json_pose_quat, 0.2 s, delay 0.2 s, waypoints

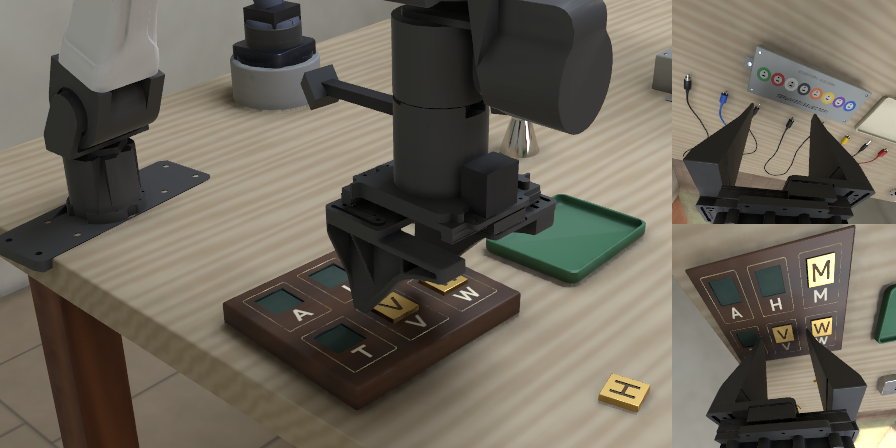R 377 -313 40, 1 0 -100, 18 98 0, 55. L 398 297 127, -1 -1 -100, -4 100 -1, 75. Camera 712 -787 390, -55 69 -47, 79 61 -3
{"right": {"position": [0.377, -0.313, 0.040], "rotation": [0.007, 0.089, 0.996, 0.000], "gripper": 0.055}, "left": {"position": [0.398, 0.297, 0.127], "rotation": [0.004, 0.022, -1.000, 0.007], "gripper": 0.075}}

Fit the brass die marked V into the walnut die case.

{"right": {"position": [0.370, -0.312, 0.096], "rotation": [0.010, 0.089, 0.996, -0.004], "gripper": 0.075}}
